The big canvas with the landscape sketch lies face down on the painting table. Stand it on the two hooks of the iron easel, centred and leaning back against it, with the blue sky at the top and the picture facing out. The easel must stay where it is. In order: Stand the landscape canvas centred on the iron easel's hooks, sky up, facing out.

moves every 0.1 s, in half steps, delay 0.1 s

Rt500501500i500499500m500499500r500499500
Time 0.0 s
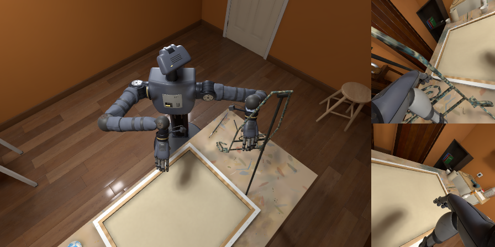C556 R469741355500600500496500400096t515488623i521606624m504606625r487607622l472604602e391707393 L573734381500600500504500600096t515512623i521394624m504394625r487393622l472396602e610734458

R489508492500498500500t500509501i500491501m500491500r500491500l500493504 L504494501496500501500
R473524479503492500500t500505501i500497501m500498500r500494500l500495503 L510486504489502503500
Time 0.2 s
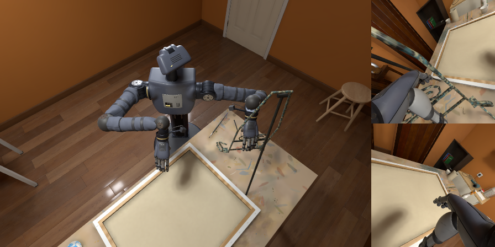C556 R468741355500600500496500400096t515490624i521603625m504604625r487604622l472603603e390707393 L573734381500600499504501600096t515512623i521394624m504394625r487393622l472396602e610735458

R453542465504488501500t500519503i500490502m500493500r500492500l500493503 L514474508483504506500
R436556454504484501500t500505500i500495500m500495500 L516464515479508507500
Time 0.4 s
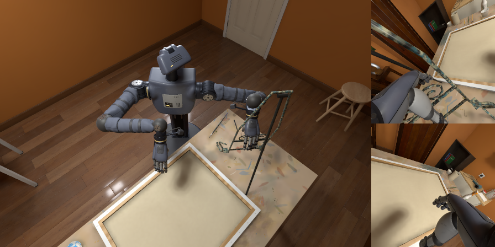C556 R464745351499600502501502400090t515496625i521600626m504601625r488599622l472598605e386710394 L575731382497600493506507600096t515512623i521394624m504394625r487393622l472396602e610739458

R425562448504482499500i500496500m500495500r500495500l500498501 L513458521476508507500
R420564450503484497500i500499499m500496500 L507456527477508509500
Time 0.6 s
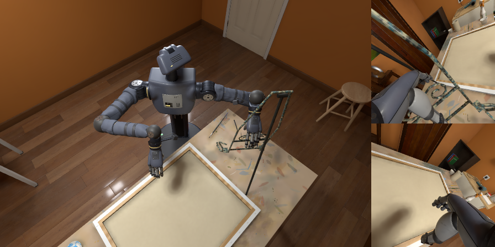C556 R456752346499600504507504400079t515501625i521594626m504597625r488596622l472596606e378715396 L576727383494599484508516598096t515512623i521394624m504394625r487393622l472396602e609744458

R419564451501484499500t500510500i500496500m500496500r500499500 L502454530480510509500
R419566454500486500500t500499500i500499500m500498500 L499454533482512507500
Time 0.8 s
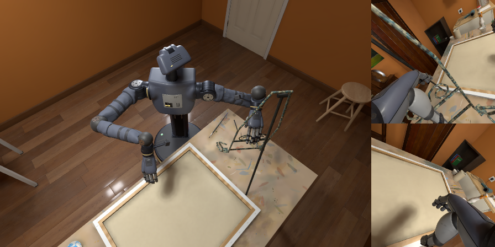C556 R447759341500600504513504401078t515501624i521593626m504595625r488595622l472597606e372720400 L577722386490597477511524596096t515512623i521394624m504394625r487393622l472396602e608747457

R420566455499486499500 L496458533485512507500
R420566458497488500500 L493460533487512507500
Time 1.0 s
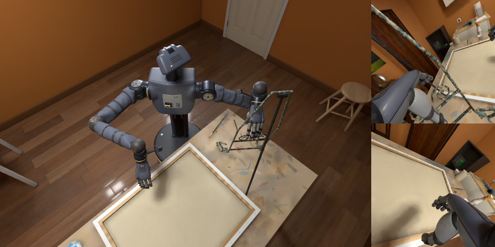C556 R439766336500600504519504402077t515502625i521593626m504594625r488595622l472596606e367724403 L576717390486595471515531594096t515512623i521394624m504394625r487393622l472396602e607749457

R419568460496488499500l500499500 L492462534490512507500
R419570462494490497500 L489466534492514506500
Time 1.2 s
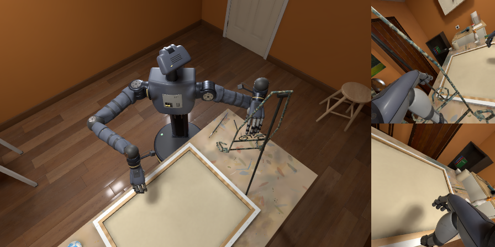C556 R430773332500600503523503403079t515499624i521594626m504594625r488595622l472596607e363728406 L575713393482593468518535592096t515512623i521394624m504394625r487393622l472396602e607749456

R419570465494490497500 L489472531494514506500
R421572467493492499500 L492476528497514506500
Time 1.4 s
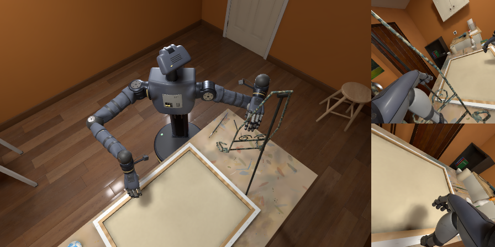C556 R422781328501600501527501404080t515499624i521594626m504594625r488595622l472595607e359732410 L574710397479592467522538590096t515512623i521394624m504394625r487393622l472396602e607749455

R429568469493494499500 L496482524499514507500
R442558476493494499500 L496488518500512506500
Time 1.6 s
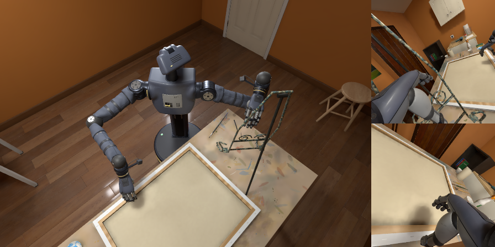C556 R414788325501600499529499404080t515499624i521594626m504594625r488595622l472595606e357735413 L573707399475591467526539589096t515512623i521394624m504394625r487393622l472396602e607748455

R457544483493496499500 L499496513501510504500
R469532489494498500500 L500498508503508503500
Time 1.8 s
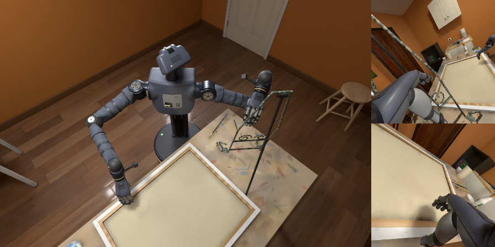C556 R409793323502600496531496405080t515499624i521594626m504594625r488595622l472595606e356737414 L573707401472591469528539588096t515512623i521394624m504394625r487393622l472396602e607748455

R482518493 L500500506
R494506497
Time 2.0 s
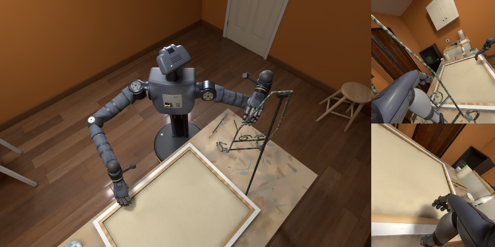C556 R406796322502600495531495405080t515499624i521594626m504594625r488595622l472595606e356738415 L573707401471591470530538587096t515512623i521394624m504394625r487393622l472396602e607748455

L500500500
hold
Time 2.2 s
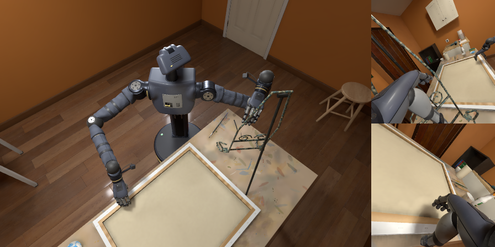C556 R406796322501600495531495405080t515499624i521594626m504594625r488595622l472595606e356739415 L573707401471591470530538587096t515512623i521394624m504394625r487393622l472396602e607748455

Lt500499500i500501500m500501500r500501500l500501500
R500506500 L494494503497500500500t500491501i500509501m500509500r500509500l500507504
R499518499500498500500 L483486509t500489501i500513501m500512500r500512500l500508504
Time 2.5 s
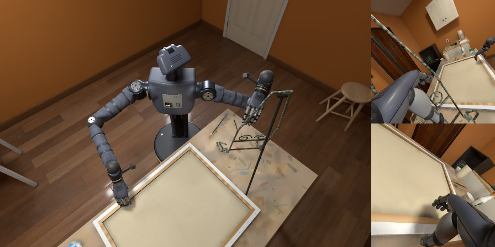C556 R406796322501600495531495405080t515499624i521594626m504594625r488595622l472595606e356739415 L573707401471591470530538587096t515511623i521396625m504394625r487394622l472397603e607748455

R497536500 L469472514494498500500t500487501i500513501m500512500r500512500
R497548503 L453460519491496497500t500494500i500505500m500505500r500505500l501507503
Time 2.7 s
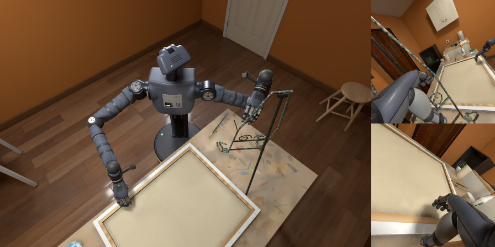C556 R406799322501600495532495405080t515499624i521594626m504594625r488595622l472595606e356740415 L571705402471590469529540587083t515503624i521405625m504403625r487403622l472402606e608746455

R494540506 L435450512487494499500t500495500i500503500m500505500r500505500
R492522511 L419444499483494497500t500495500i500502500m500502500
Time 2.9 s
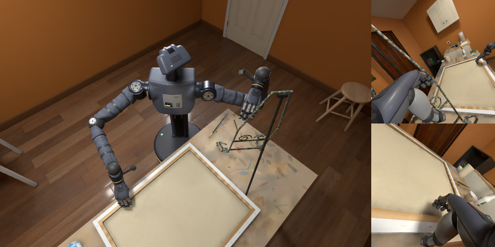C556 R406804322501600495532495405080t515499624i521594626m504594625r488595622l472595606e356742415 L565700404473589465528543586075t515498624i521409626m504407625r488406622l472406607e609740455

R487508518496498499500 L414452477480498497500t500488500i500506500m500504500
R485506524491496497500 L416466451479502499500t500496500i500501500m500501500
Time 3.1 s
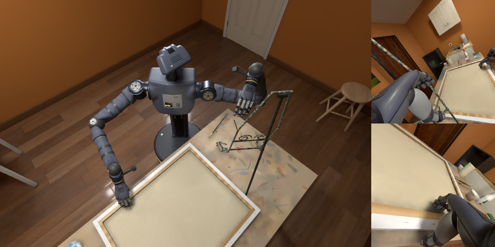C556 R405805323502600495532494405080t515499624i521594626m504594625r488595622l472595606e355742417 L556694403475587458527548583071t515495624i521410626m504409625r488409622l473408608e611733457

R483510528486492494500 L424484428479504499500t500503500m500501500
R482514533476490490500r500499500 L434500416479506499500
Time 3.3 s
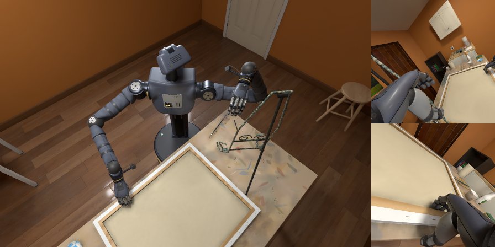C556 R404806326503600491534490406080t515499624i521594626m504595625r488597621l472595606e352743421 L547691397475584452528554579064t515490624i521412626m504410625r488409622l473408608e611727458

R479516536469490486500 L441512414480510500500
R478518540467488485500r500492501 L446518416482512502500
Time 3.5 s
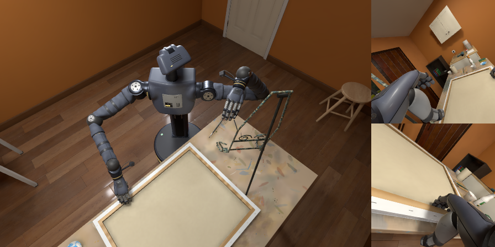C556 R402807329507598481537479410081t515499624i521594626m504596625r488601621l472595606e348745427 L541691388474581447531559575070t515495624i521411626m504410625r488409622l473408608e611723458

R475516540467488485500m500498500r500491501 L447524414483512500500
R475516540469488483500r500490501 L448530416483512500500
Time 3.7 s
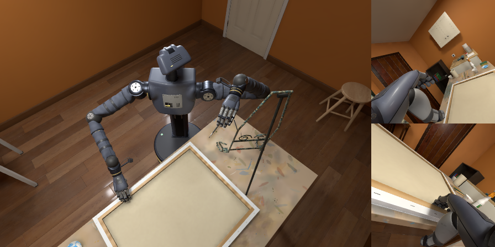C556 R401809332514594470540467415081t515499624i521594626m504596625r488601621l472595606e345747434 L535693379471577443534563570071t515496624i521411626m504410625r488409622l473408608e611718458

R475516540472486483500m500498500r500490501 L450534420484514502500
R475518540472484483500r500490501e486506540 L450536425483516503500e489454477
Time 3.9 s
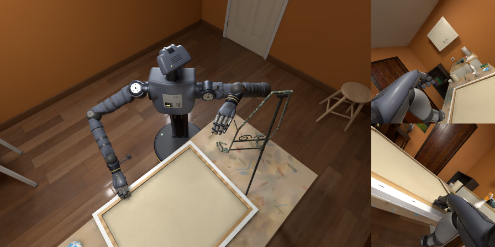C556 R399810336521589460542455421080t515499624i521594626m504595625r488599621l472595606e343747439 L529696370469574441537567564071t515496624i521411626m504410625r488409622l473408608e610712457

R473516538472482483500r500489501e490508533 L456532437486514503500e488460472
R475512537473480482500 L464526454490512501500
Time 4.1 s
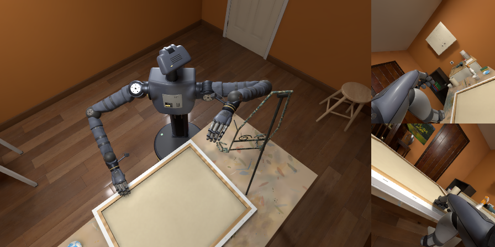C556 R397811339529583452544444429081t515499624i521595626m504594625r487598621l472595606e342748442 L523700363465571439540571558071t515496624i521411626m504410625r488409622l473408608e609707454

R480502526474484480500i500499500r500490500 L477516475493508501500
R490492510473492476500 L491506492
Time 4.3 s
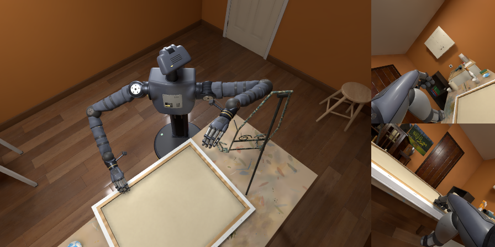C556 R395812342538576447545435439081t515499624i521595626m504594625r487595622l472595606e341749444 L519702358462569438542572555071t515496624i521411626m504410625r488409622l473408608e608705452

R494484497472498475500
R494486494470498476500m500501500
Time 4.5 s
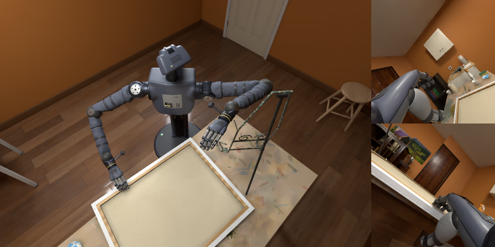C556 R395810343545567441540426447080t515499624i521594626m504594625r487589621l472595606e342752444 L519702358461568438542573554071t515496624i521411626m504410625r488409622l473408608e608705451

R494490494467498476500r500504500 L501500499
R491494494469498475500r500507500
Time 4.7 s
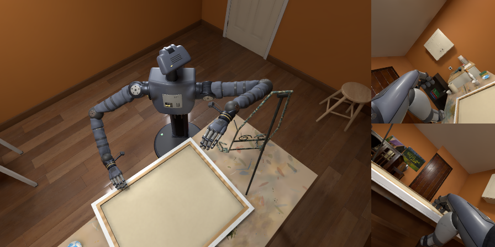C556 R394808342551556434534417456080t515499624i521594626m504594625r487587621l472595606e345757443 L519702358461568438542573554071t515496624i521411626m504410625r488409622l473408608e608705451

R493498496473498479500r500507500
R493498496479498482500
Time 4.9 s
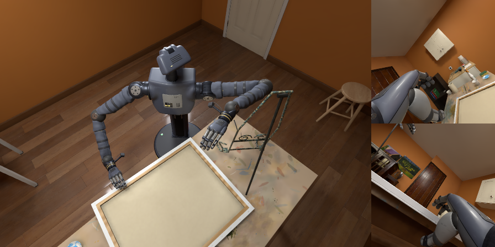C556 R393807341556543429527410466080t515499624i521594626m504594625r487592621l472595606e347761441 L519702358461568438542573554071t515496624i521411626m504410625r488409622l473408608e608705451

R496502499483498486500
R497502497487498490500
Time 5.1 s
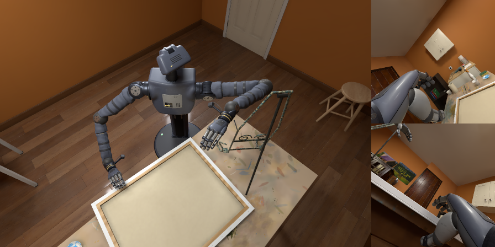C556 R393807341559535427522406473080t515499624i521594626m504594625r487594621l472595606e350764439 L519702358461568438542573554071t515496624i521411626m504410625r488409622l473408608e608705451

R499500499491500494500
R499500499497500497500
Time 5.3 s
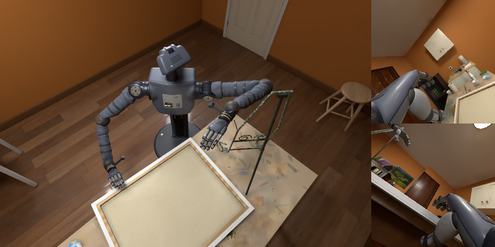C556 R393807340560530426519404477080t515499624i521594626m504594625r487595621l472595606e352766438 L519702358461568438542573554071t515496624i521411626m504410625r488409622l473408608e608705451

R500500500
hold
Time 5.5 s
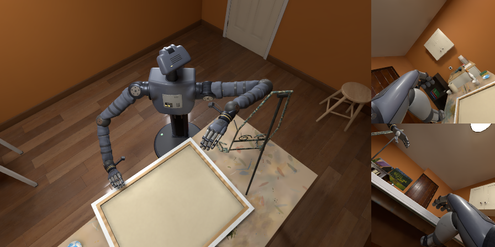C556 R393807340560529425518404478080t515499624i521594626m504594625r487595621l472595606e352766438 L519702358461568438542573554071t515496624i521411626m504410625r488409622l473408608e608705451

Rt500501500m500499500r500499500l501496502
R503500494t500505500i500496500m500495500r500495500l501487503
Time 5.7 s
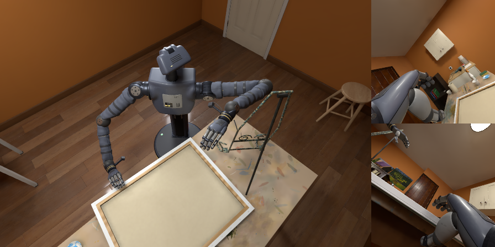C556 R393807340560529426518404478080t515499624i521594626m504594625r487595621l472595607e352766438 L519702358461568438542573554071t515496624i521411626m504410625r488409622l473408608e608705451

R511498486l500488502
R513498484t500505500i500496500m500495500r500495500l500493501
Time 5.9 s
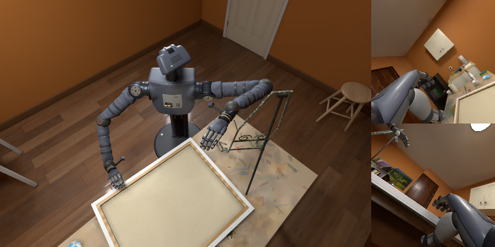C556 R394807339560529425518404478073t515503624i521591626m504591625r487591621l473584609e352767437 L519702358461568438542573554071t515496624i521411626m504410625r488409622l473408608e608705451

Rt500505500i500496500m500495500r500495500l500496500
Rt500505500i500496500m500495500r500495500l500495500
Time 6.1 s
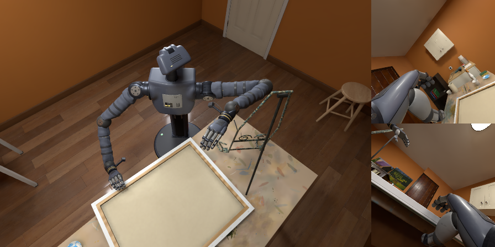C556 R394807338560529426518404478069t515505624i521589626m504588625r487588621l472583609e353767437 L519702358461568438542573554071t515496624i521411626m504410625r488409622l473408608e608705451

Rt500505500i500496500m500495500r500495500
Rt500505500i500496500m500495500r500495500l500496500
